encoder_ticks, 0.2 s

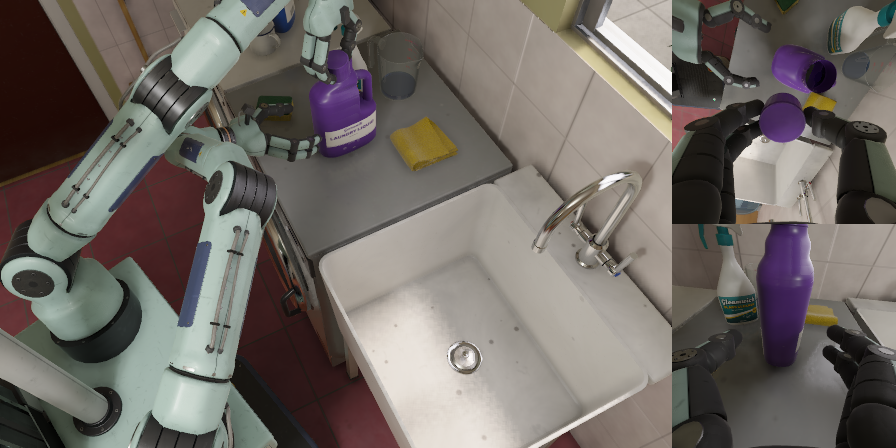R joints -36 81 29 76 91 -105 67, 671 259 984, 92 -18 -34, -19 -98 0, 111, tips 0 -68 177, 15 66 178, -15 67 178. L joints -29 59 -67 35 -7 121 141, 741 184 1186, 6 0 -100, 98 18 6, 47, tips 0 35 176, 15 -34 178, -15 -35 178. Torso joints 528. Camera 178 -529 1998, 31 43 -85, 75 -66 -6
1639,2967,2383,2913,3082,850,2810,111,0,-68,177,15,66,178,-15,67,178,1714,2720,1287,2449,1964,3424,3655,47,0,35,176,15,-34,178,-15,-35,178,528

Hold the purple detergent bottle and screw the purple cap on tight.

1644,2971,2382,2901,3071,862,2797,107,0,-66,177,15,64,178,-15,65,178,1715,2721,1287,2447,1963,3425,3655,32,0,11,169,15,-16,173,-15,-15,173,528
